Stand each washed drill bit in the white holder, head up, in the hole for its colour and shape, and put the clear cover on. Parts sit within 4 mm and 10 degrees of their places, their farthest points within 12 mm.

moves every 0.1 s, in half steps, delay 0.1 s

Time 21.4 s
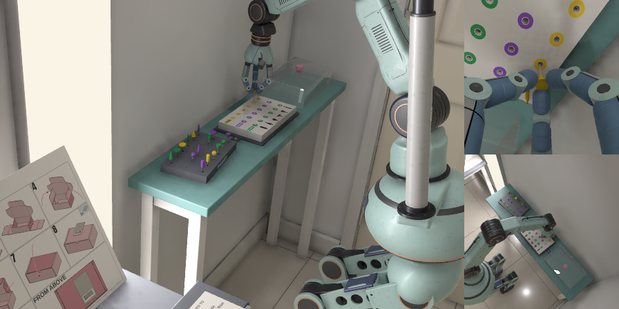C529 R535698714500600500412500547010t500487646i511507646m489506646e590592661

R502516501t500502499i497498498m503498498
Rt500501500i499499500m501499500
R500504500t500499500i501501500m499501500
Rt500497500i503502500m498502500
R500500500m498501500
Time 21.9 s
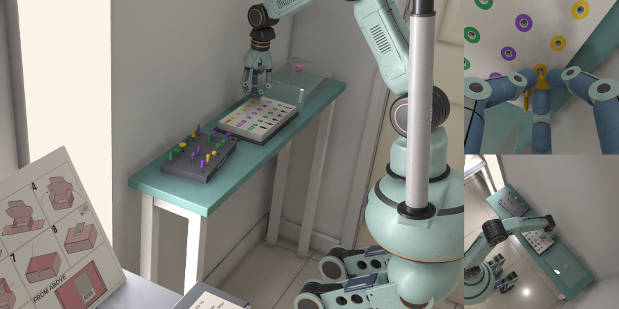C529 R535702714499600500412499547011t500486646i512507646m488507646e589594662

hold
R500498500m498501500
R500488500
R499474498t500496500i503502500m496502500
R493462488t500496501
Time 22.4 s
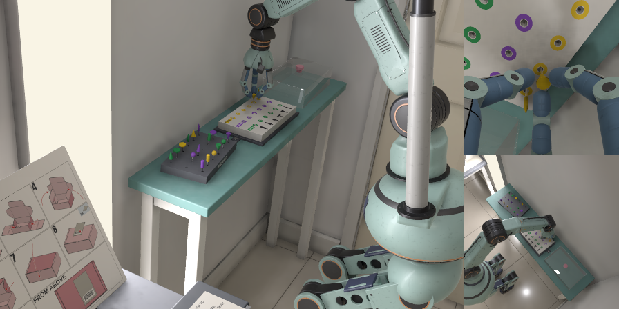C529 R535700714499600500412499547016t500484646i514508646m486508646e590593662

R484454470
R467470444500498500500
R452490423t500499500m499501500
R447502413500496500500
R447504411500496500500
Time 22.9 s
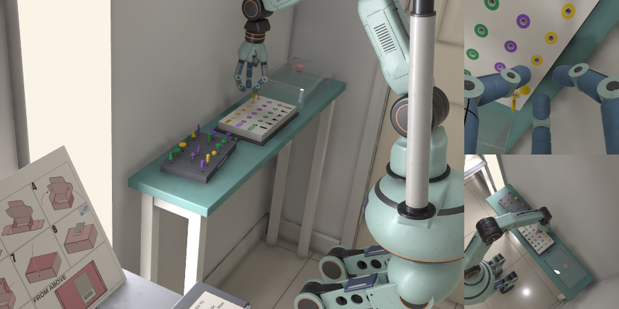C529 R530693705499600501411499546023t500480647i517510646m483510646e590590656

R447506411498496499500
R447506413498496499500
R447506413500496500500
R447504413499496502500
R447504413498496501500
